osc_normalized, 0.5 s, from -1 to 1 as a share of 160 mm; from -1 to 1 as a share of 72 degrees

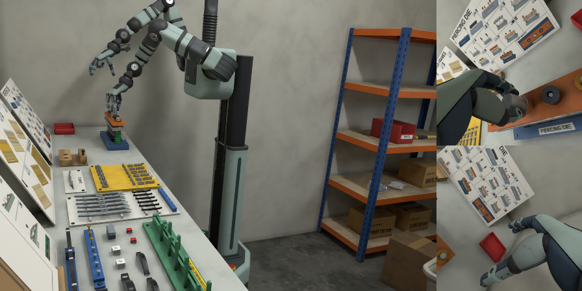R 494 -199 297, 0 0 -100, 99 10 0, 81, tips 13 -11 103, 20 89 104, 5 90 105, -9 34 56. L 466 -59 158, 1 0 -100, -92 -39 -1, 19, tips 12 -20 105, 20 -52 106, 5 -53 106, -8 -36 47. Base. Camera 734 1626 470, -41 -87 -26, -91 41 8

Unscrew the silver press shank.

[-0.001, -0.003, 0.000, 0.000, 0.000, 0.000, -1.00, 0.000, 0.000, 0.000, 0.000, 0.000, 0.000, 0.000, 0.000, 0.000, 0.000, 0.000, 0.000, 0.004, -0.006, 0.002, 0.004, 0.000, -0.529, 0.31, -0.001, 0.045, 0.002, 0.000, -0.040, 0.001, 0.000, -0.049, 0.003, 0.000, 0.000, 0.000, 0.000, 0.000, 0.000]
